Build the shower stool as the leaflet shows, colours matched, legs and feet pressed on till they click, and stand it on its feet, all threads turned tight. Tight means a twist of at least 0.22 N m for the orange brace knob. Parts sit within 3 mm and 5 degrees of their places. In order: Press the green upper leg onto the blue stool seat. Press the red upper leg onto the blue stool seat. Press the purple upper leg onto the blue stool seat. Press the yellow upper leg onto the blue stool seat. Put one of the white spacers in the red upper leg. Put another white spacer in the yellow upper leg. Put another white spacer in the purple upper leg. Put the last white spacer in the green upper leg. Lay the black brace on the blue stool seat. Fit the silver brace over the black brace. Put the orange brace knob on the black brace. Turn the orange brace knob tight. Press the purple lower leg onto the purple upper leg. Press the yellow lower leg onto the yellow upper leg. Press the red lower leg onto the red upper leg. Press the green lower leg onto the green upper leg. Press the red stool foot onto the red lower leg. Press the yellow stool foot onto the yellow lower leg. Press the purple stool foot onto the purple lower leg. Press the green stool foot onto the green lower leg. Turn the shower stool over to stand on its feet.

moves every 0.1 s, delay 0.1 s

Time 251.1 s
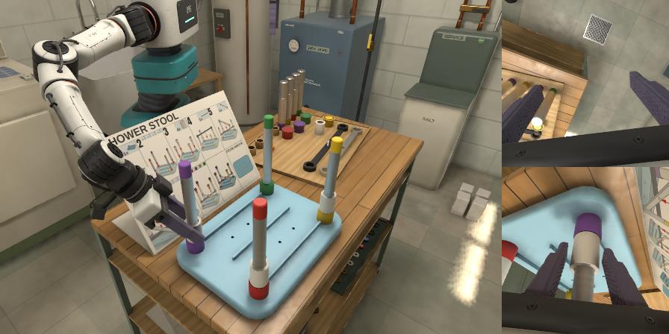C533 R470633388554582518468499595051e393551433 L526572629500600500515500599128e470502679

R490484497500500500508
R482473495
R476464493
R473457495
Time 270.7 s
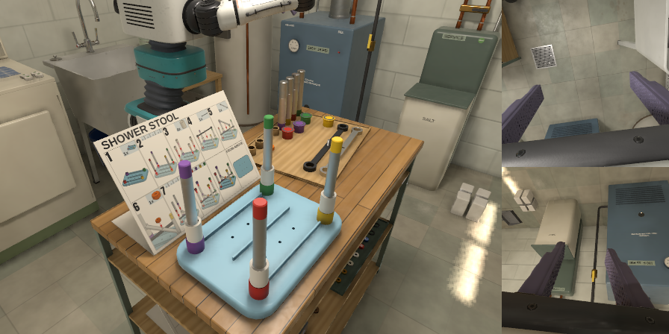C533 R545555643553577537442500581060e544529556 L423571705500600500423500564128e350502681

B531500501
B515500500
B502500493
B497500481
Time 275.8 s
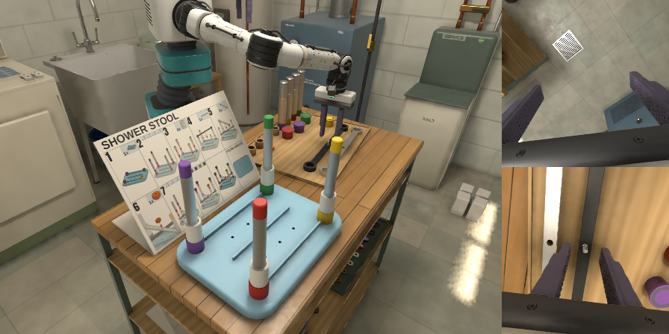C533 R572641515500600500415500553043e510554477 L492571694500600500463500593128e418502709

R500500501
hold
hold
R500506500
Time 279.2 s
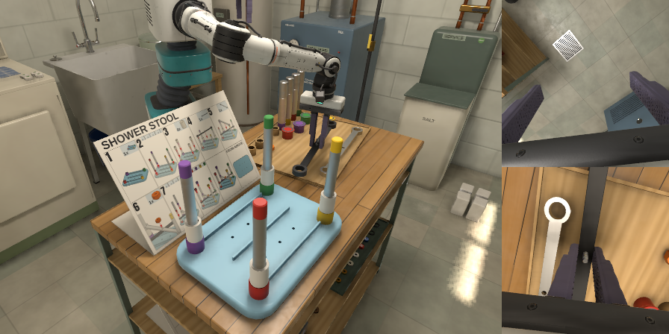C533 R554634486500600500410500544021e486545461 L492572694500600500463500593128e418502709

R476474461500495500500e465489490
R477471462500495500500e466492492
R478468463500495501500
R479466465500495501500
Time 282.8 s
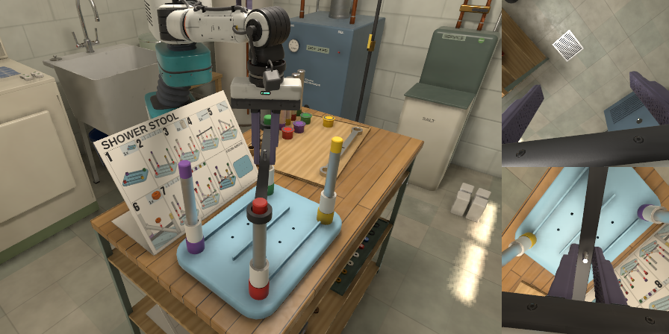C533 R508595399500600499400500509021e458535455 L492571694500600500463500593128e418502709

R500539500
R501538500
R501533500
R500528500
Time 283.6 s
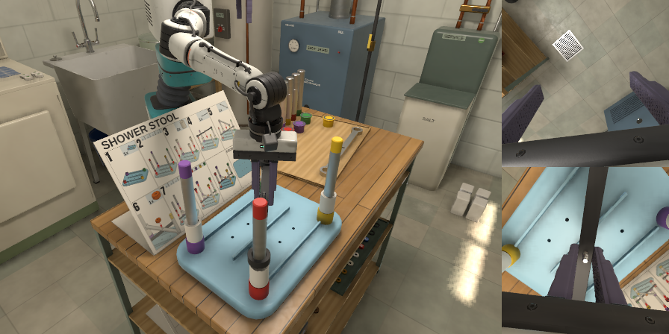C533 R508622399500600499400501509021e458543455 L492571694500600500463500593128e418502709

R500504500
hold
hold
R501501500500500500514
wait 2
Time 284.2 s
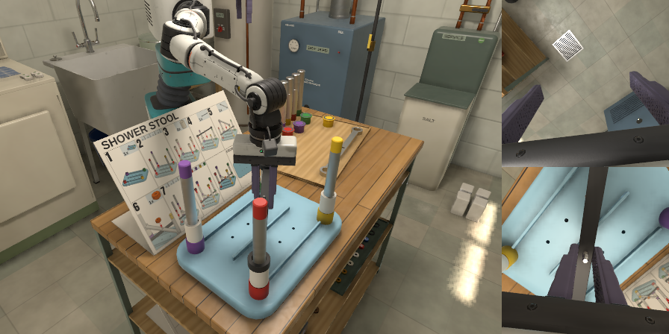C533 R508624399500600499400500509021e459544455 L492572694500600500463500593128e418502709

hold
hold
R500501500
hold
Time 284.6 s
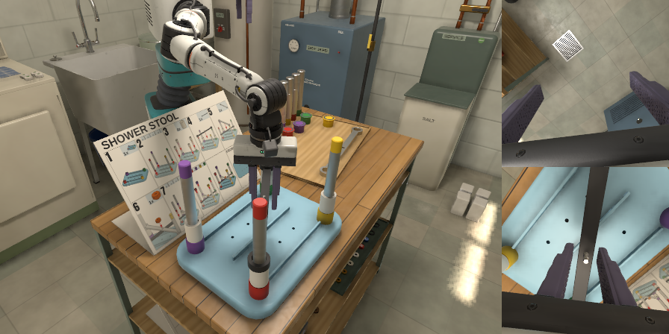C533 R508625399500600500400500509035e459544455 L492572694500600500463500593128e418502709

hold
R500492500
R500482500
R501472503
R505466507
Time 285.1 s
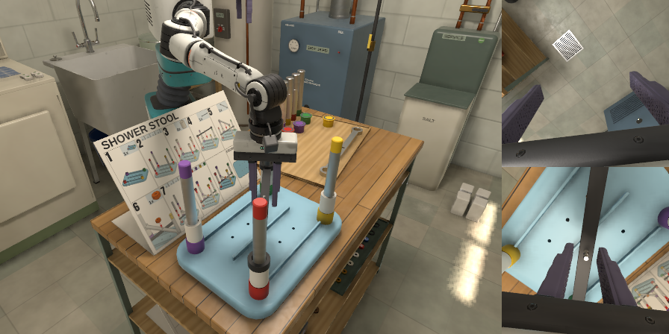C533 R508621399501600499400501509035e458543455 L492571694500600500463500593128e418502709

R513469517500502500500
R522476527500503500500
R528486535500504501500
R531495540501506501500
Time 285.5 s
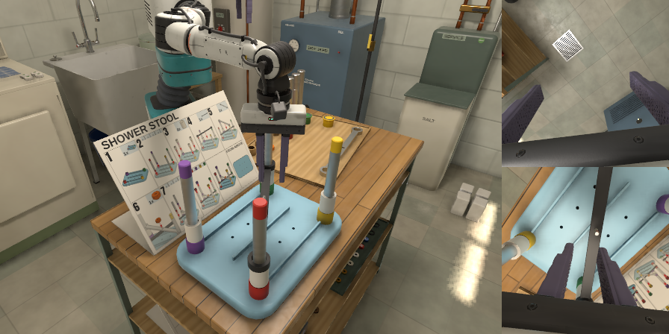C533 R514608406501600499401501511035e456538455 L492571694500600500463500593128e418502709

R532503542501506500500
R533506541501506499500
R532509541501506500500
R531511541501506500500
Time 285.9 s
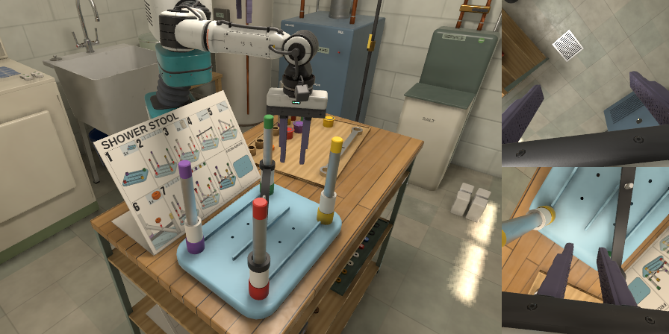C533 R528608424500600499402501520035e459538455 L492571694500600500463500593128e418502709

R531512541500506500500
R530513542500506500500
R528515543501506500500
R527517542501506499500
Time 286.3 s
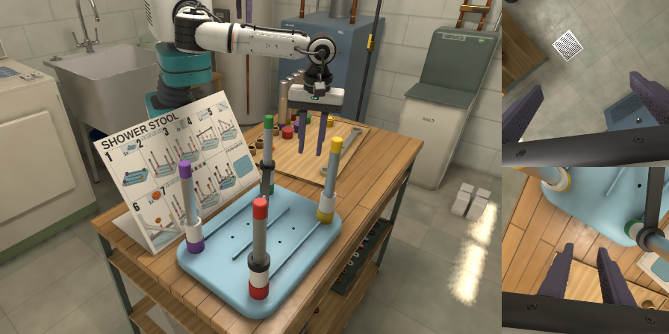C533 R542613442500600499404500529035e468539456 L492571694500600500463500593128e418502709

R527518541500506499500
R527518542500506500500
R527518542501506500500
R527517542501506500500
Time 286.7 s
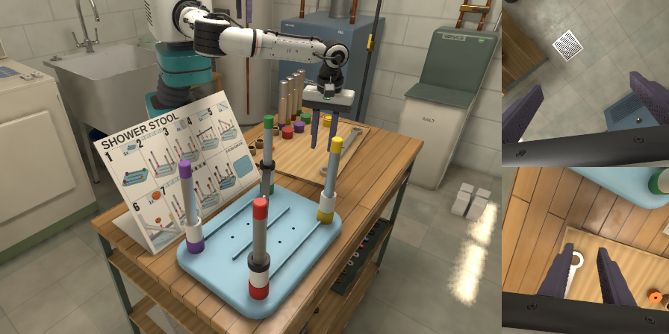C533 R554621460500600499407500538035e479542458 L492571694500600500463500593128e418502709

R527517541500506500500
R527518541500506499500
R527519541500506499500
R527518540500506500500
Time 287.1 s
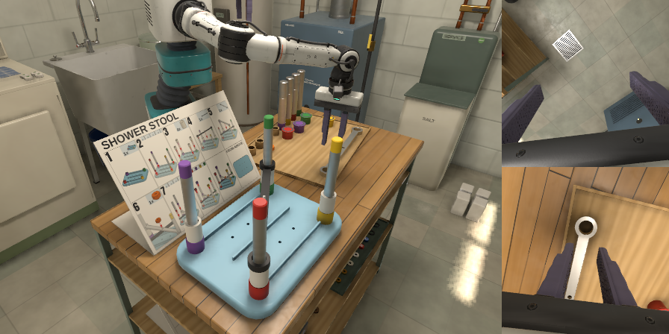C533 R566629479500600500411500546035e493548464 L492571694500600500463500593128e418502709

R525517538500504500500
R521516532500502499500e525508520
R514514521500501499500
R508510511
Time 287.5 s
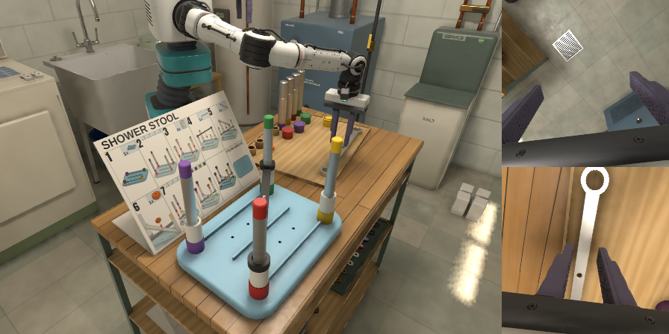C533 R576636495500600500415500552035e506553473 L492572694500600500463500593128e418502709

R503506504
hold
hold
hold
hold
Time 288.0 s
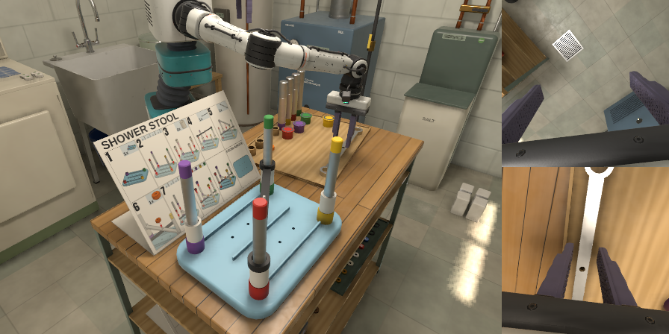C533 R578639498500600500415500552035e509554476 L492571694500600500463500593128e418502709

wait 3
R499505500
R499511500
R500517500
R500519500
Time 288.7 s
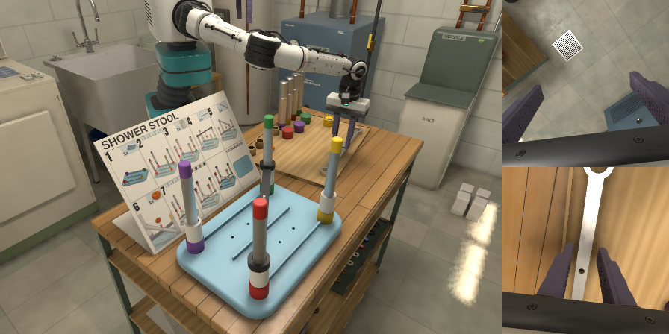C533 R578641498500600500415500552035e509555476 L492571694500600500463500593128e418502709

R500517501
R500513500
R500506500
hold
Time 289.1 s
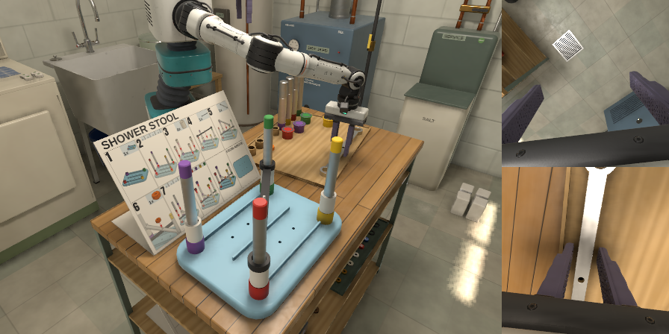C533 R578649498500600500415500552035e510557478 L492571694500600500463500593128e418502709

R500500500
R500500500500500500465
hold
hold
hold
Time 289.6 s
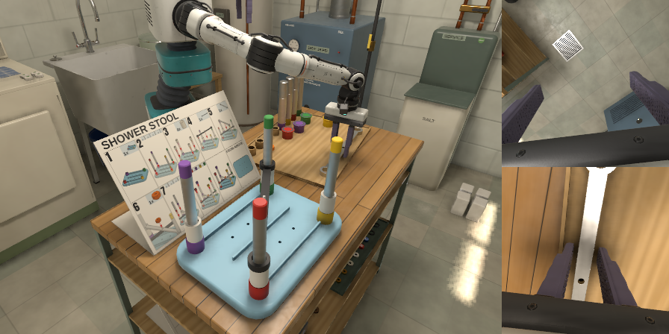C533 R578649498500600500415500552033e510557478 L492571694500600500463500593128e418502709

hold
hold
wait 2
R500493500
R499487498
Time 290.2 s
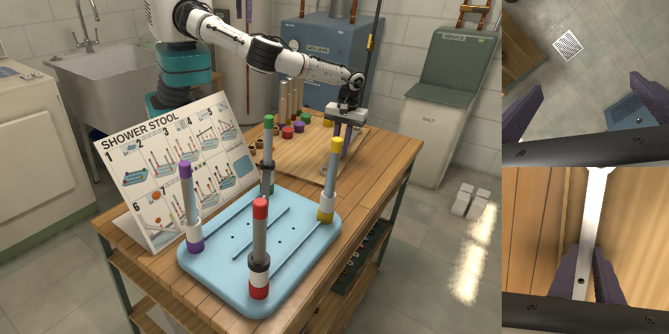C533 R578649498500600500415500552021e510557478 L492572694500600500463500593128e418502709

R497485493
R494487485
R488488474
R483488464501501500500
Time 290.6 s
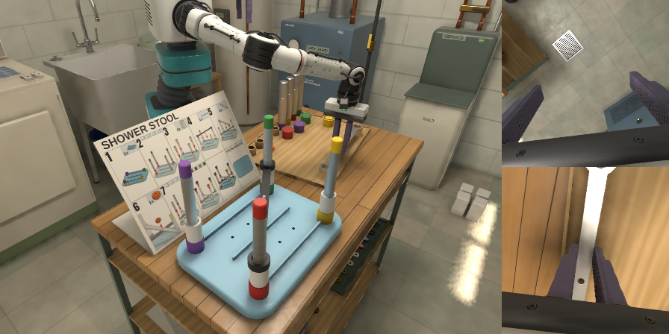C533 R576643493500600499415500552021e507555475 L492572694500600500463500593128e418502709

R479486458
R478485456500502500500
R476483456500505500500
R475481457500507500500
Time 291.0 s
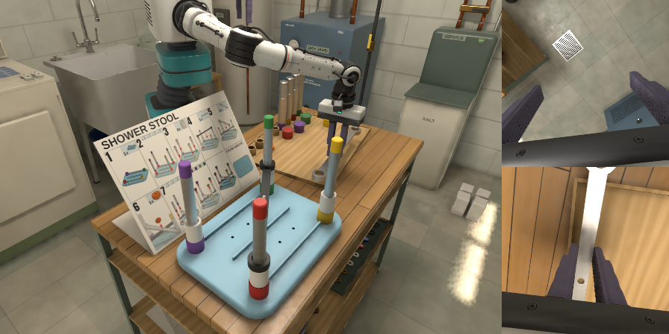C533 R567637475500600500416500554021e496550466 L492571694500600500463500593128e418502709

R475479459500508500500
R474476462500509501500
R472473465500510501500
R472469468500510500500
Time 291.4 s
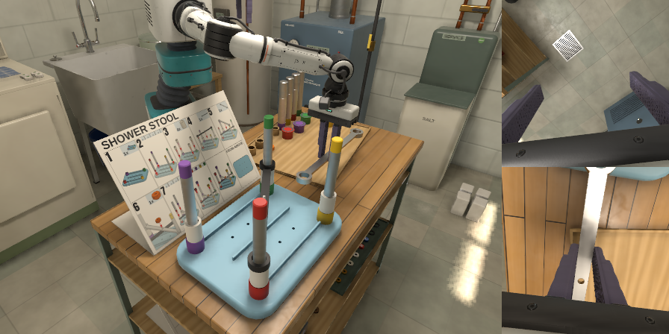C533 R555627457500600500424500565021e484544460 L492571694500600500463500593128e418502709

R471466471500509500500e469489492
R471465473500509500500e469491494
R471464476501509500500e473493495
R470463477501509501500
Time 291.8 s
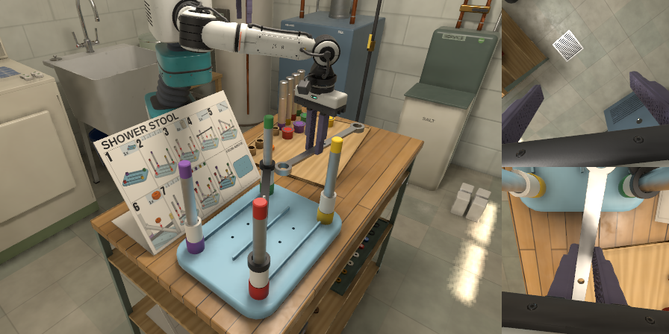C533 R542613445500600500434501575021e470538456 L492572694500600500463500593128e418502709

R470464477500509500500
R470464477500509500500
R470464477500509500500
R469466474500510501500
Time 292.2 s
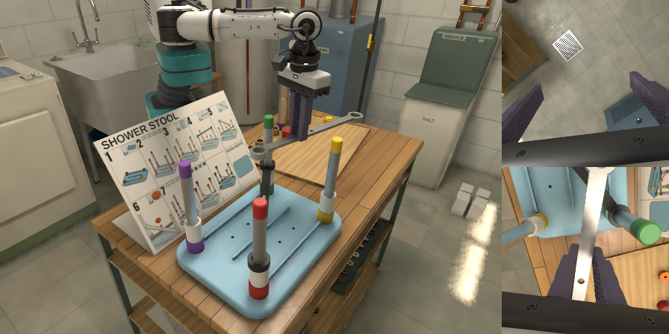C533 R529596435501600500445500583021e458535455 L492572694500600500463500593128e418502709

R469470471500510501500
R469473468500509500500
R469477465500509500500
R469481462500509500500
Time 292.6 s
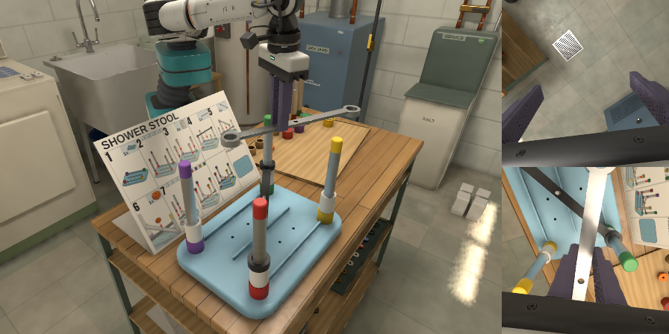C533 R515584421500600501457500590021e451531456 L492572694500600500463500593128e418502709

R470485460499509500500
R471489459499508500500
R474495461499506500500
R479501466499504500500
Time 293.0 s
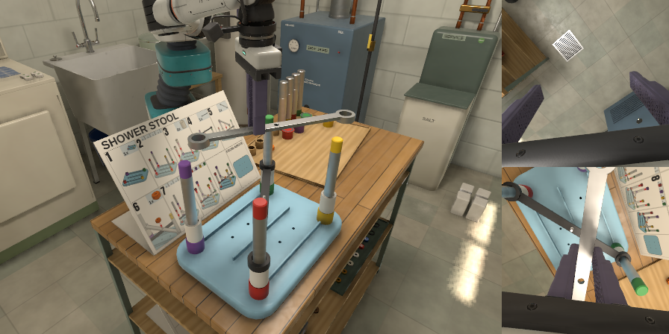C533 R502578404501600501469499595021e451529456 L492571694500600500463500593128e418502709

R487506478
R494508489
R498505496
hold
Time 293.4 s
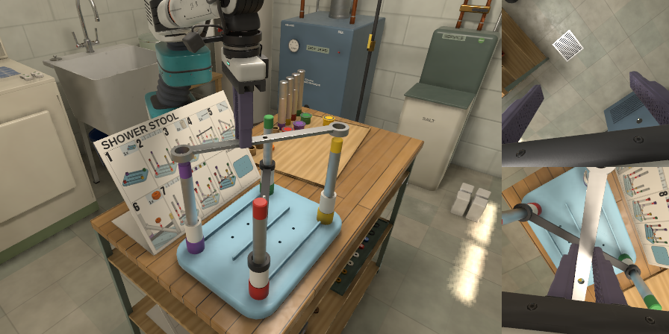C533 R497581396500600501472500596021e455529456 L492571694500600500463500593128e418502709

hold
R501502500
R502504500
R502504500
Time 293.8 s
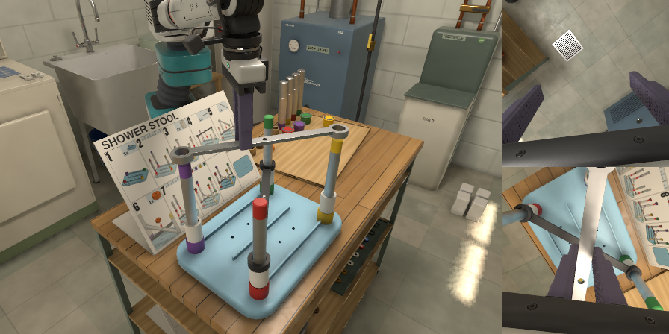C533 R497581396500600500471500596021e455530456 L492571694500600500463500593128e418502709

R501504500
R500506501
R500508501
R500511500
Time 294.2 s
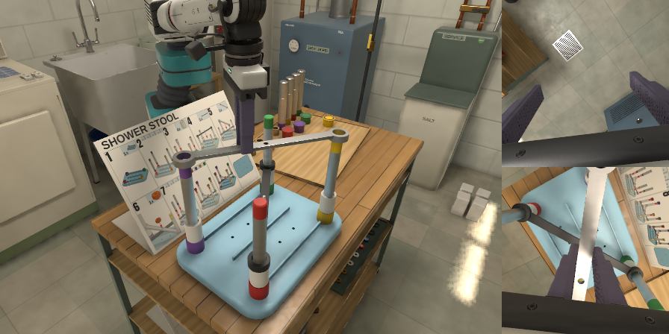C533 R497584396500600500471500596021e455531456 L492571694500600500463500593128e418502709

R501514500
R500519500
R500524500
R500531500
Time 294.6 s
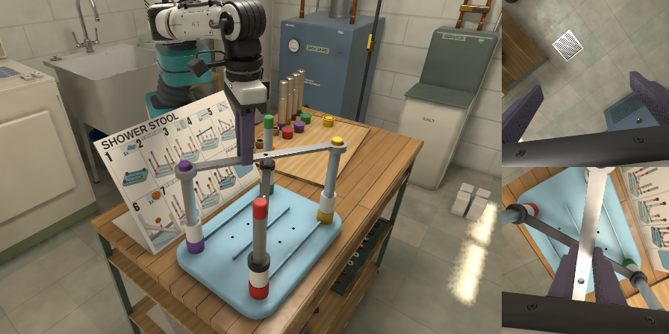C533 R497592396500600500471500596021e453534455 L492571694500600500463500593128e418502709

R500536500
R500538500
R500537500
R501533501
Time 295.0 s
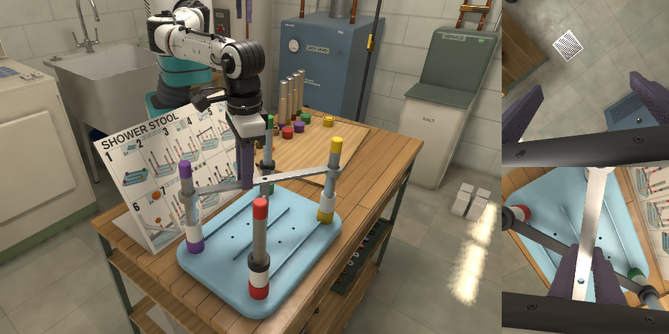C533 R497608396500600500472500596021e451540455 L492571694500600500463500593128e418502709

R500528501
R500521500
R500515500
R500511500
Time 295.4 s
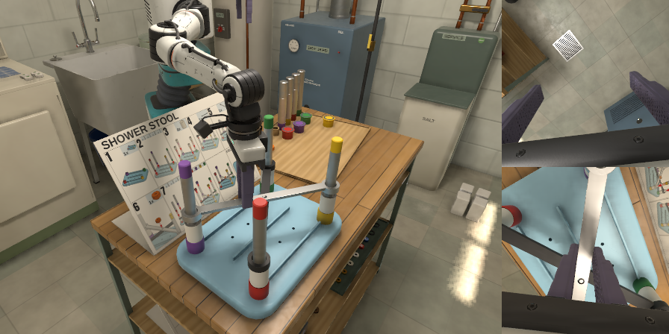C533 R497620396500600500471500596021e451545455 L492571694500600500463500593128e418502709

R500508500
R500504500
hold
hold
R500500500
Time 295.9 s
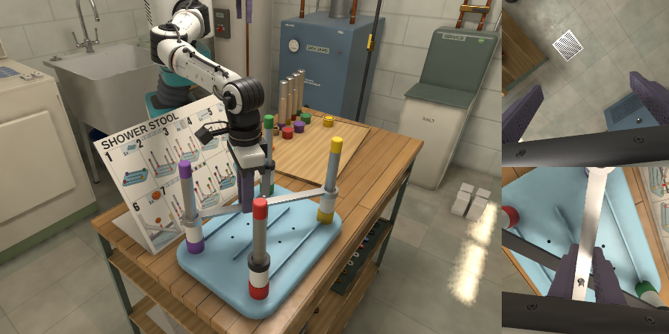C533 R497622396500600500471500596021e452546455 L492572694500600500463500593128e418502709

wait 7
R500500500500500500514
hold
hold
hold
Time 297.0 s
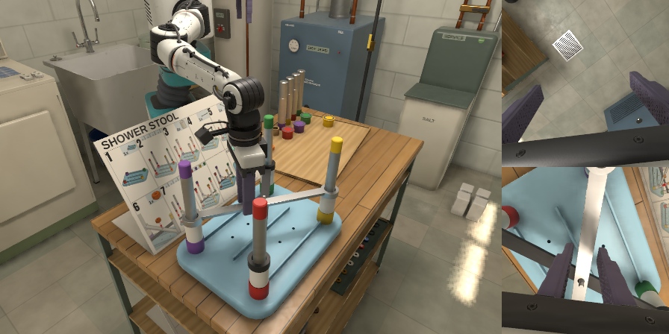C533 R497622396500600500471500596035e452546455 L492571694500600500463500593128e418502709

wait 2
R500492500
R500483501500500500510
R500470503
R501459505
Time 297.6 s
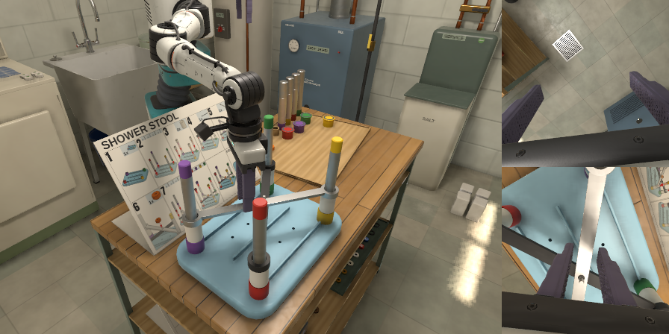C533 R498619396500600500471500596035e451545455 L492571694500600500463500593128e418502709

R503454513
R505454522500499501500
R506458531500494501500
R508464538501489500500
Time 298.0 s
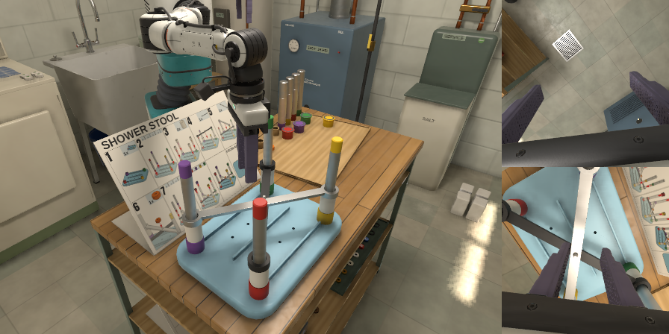C533 R499600401500600499471501596045e447538456 L492571694500600500463500593128e418502709

R510470544501486500500
R512475547501483500500
R513480548501482500500e491486504
R515483549501482500500e495484504
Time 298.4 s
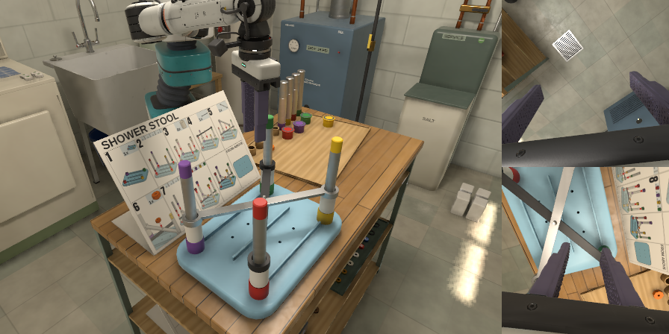C533 R503586419500600499452501588045e440533457 L492571694500600500463500593128e418502709

R518486550501482500500e501485503
R520490550502482500500e505486502
R520498550502482500500
R518507551502482500500
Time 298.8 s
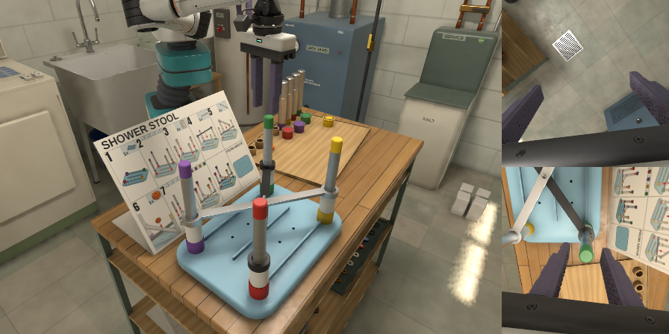C533 R511579440500600499430501572045e439526459 L492571694500600500463500593128e418502709

R515516550501482500500
R511522548501482500500
R507528546501482500500
R504531544501482500500
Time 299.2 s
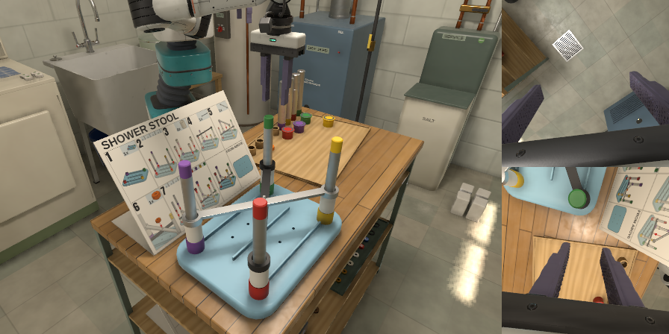C533 R517585462500600499413500550045e443527458 L492572694500600500463500593128e418502709

R502533542501482500500
R501534541501482500500
R500536540501482500500
R500537539501482500500
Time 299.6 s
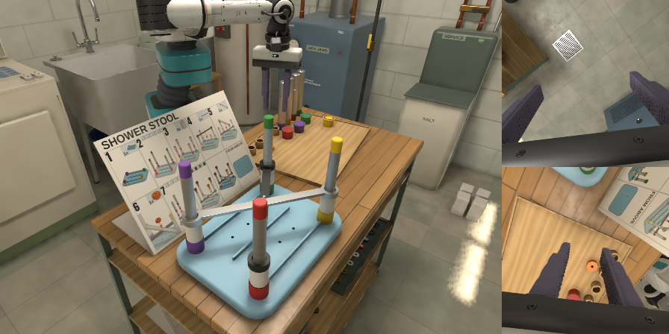C533 R519600481500600499403500525045e448530457 L492571694500600500463500593128e418502709

R500538537501482500500
R499540536501482500500
R498542533501483500500e530511500
R498543529501484499500e529513501
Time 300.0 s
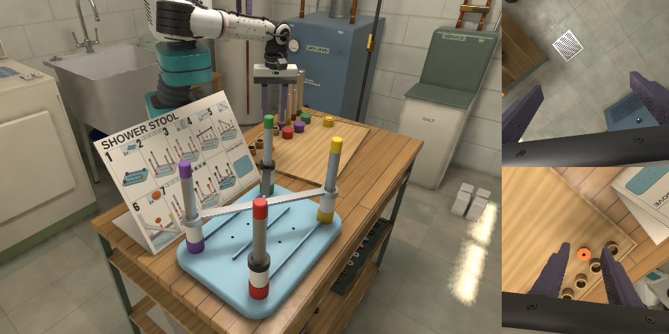C533 R519617497499600499400499497045e459532456 L492571694500600500463500593128e418502709

R499542523500488499500
R499539517500492500500
R499529509
R500518503
